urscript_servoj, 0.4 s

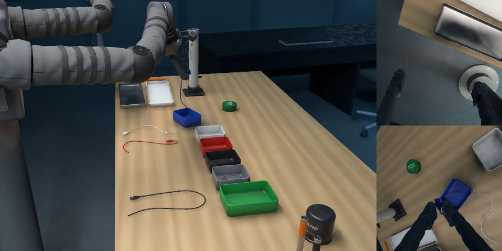R joints 79 -1 -69 68 86 -104 -45, 667 115 212, 41 15 -90, -55 -75 -38, 10. L joints 86 3 76 87 47 131 44, 441 615 226, 0 0 -100, 0 -100 0, 124. Camera 139 -1207 656, 34 84 -42, 92 -38 -1
servoj([1.3820, -0.0232, -1.2037, 1.1917, 1.5045, -1.8223, -0.7833]) # right
rq_move(234) # right
servoj([1.5038, 0.0543, 1.3303, 1.5155, 0.8267, 2.2780, 0.7634]) # left
rq_move(0) # left

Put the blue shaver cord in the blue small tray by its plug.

servoj([1.3706, -0.2510, -1.1978, 0.6181, 1.3372, -1.4810, -1.1889]) # right
rq_move(239) # right
